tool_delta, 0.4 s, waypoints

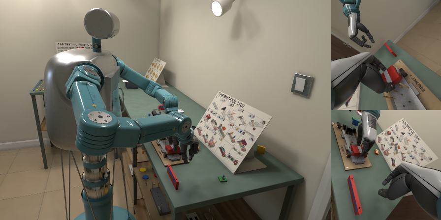R 111 488 758, 0 100 0, 65 0 76, 7, tips 15 31 125, 15 62 126, 6 44 74. L 57 539 938, 1 100 -4, -31 4 95, 23, tips 15 -21 124, 15 -73 126, 7 -45 62. Base. Camera 600, 1 35 94, 100 -4 0

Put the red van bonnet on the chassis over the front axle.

R500500500500500500501t500500500i500500500m500500499 L501500509501500500487t501488498i501512498m500500501 B500500500
